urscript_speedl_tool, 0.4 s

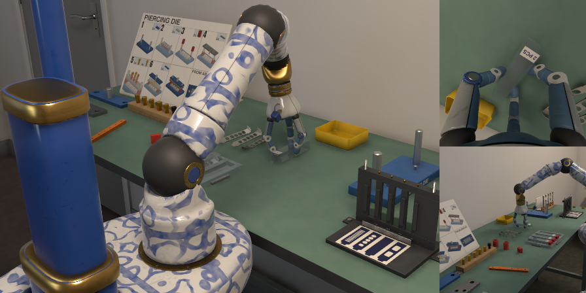R 157 640 1458, 14 98 -10, -68 17 71, 41, tips 0 -22 147, 26 19 148, -26 19 148. Base. Camera 663, -2 40 92, 100 4 0

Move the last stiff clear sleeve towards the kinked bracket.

speedl(in_tool([0.000, 0.000, 0.000, 0.00, 0.00, 0.00]), a=5)
rq_move(147)
set_thumb([0.000, -0.054, 0.006])
set_index([0.030, 0.033, 0.003])
set_middle([-0.030, 0.032, 0.003])
set_base([0.000, 0.000, 0.000])
